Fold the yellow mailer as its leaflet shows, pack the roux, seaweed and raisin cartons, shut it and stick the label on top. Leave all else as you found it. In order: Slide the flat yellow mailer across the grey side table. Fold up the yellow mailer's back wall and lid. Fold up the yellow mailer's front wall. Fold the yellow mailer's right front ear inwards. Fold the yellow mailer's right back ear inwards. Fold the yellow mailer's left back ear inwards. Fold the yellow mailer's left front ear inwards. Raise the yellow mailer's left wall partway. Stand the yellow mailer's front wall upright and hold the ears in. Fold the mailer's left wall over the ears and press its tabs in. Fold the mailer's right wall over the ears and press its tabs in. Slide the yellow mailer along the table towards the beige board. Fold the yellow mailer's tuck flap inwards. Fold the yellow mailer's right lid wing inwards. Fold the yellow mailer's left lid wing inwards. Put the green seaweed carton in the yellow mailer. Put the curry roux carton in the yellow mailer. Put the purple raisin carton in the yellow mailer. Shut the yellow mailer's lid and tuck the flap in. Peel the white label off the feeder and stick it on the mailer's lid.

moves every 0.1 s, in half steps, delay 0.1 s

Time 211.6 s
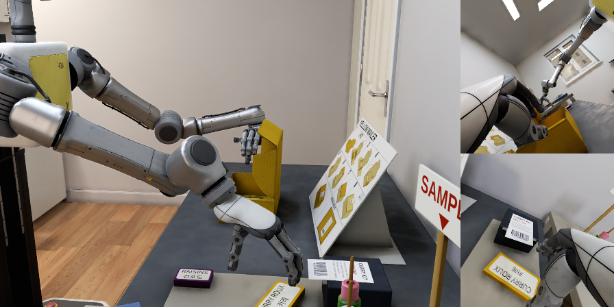C516 R515608438510599504589493456103t509490633i525611635m507613636r488613632e402531440 L514605617486559420511581558023t515469635i525430635m506429635r489429631e442590668

hold
hold
hold
R496494502
hold
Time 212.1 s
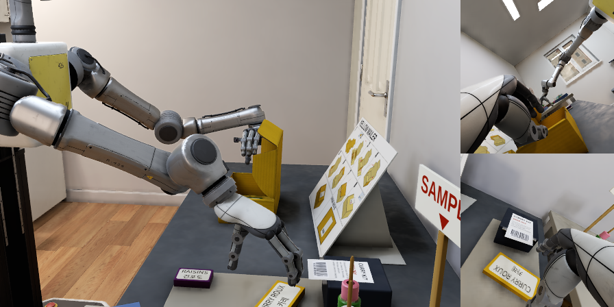C516 R515608437510599504589493456103t509490633i525611635m507613636r488613632e402531440 L514605617486559420511581558023t515469635i525430635m506429635r489429631e442590668

hold
hold
R501498502t500502501i500499500m500497500r500498500
R503498501501502502500t500506502m500499500r500495500
R503498501502502504500t500511502i500498500m500498500
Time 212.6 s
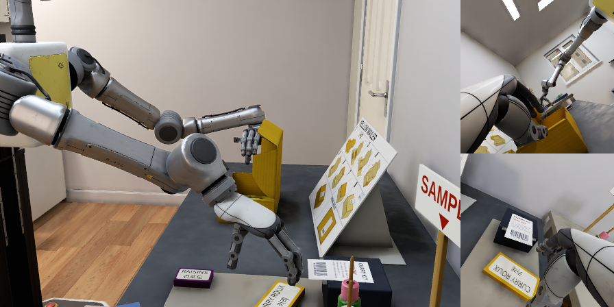C516 R515608437510599504589493455103t509491633i525608636m507611636r488612632e402531441 L514605617486559420511581558023t515469635i525430635m506429635r489429631e442590668

R505498502t501503500i500503499m500498500r500499500
R505498502501502502500t500501499i500502499m500496500r500498500
R503498501501502502500t500500499i500501498m500496500r500496500
R503496501501502502500t500503500i500497499m500496500
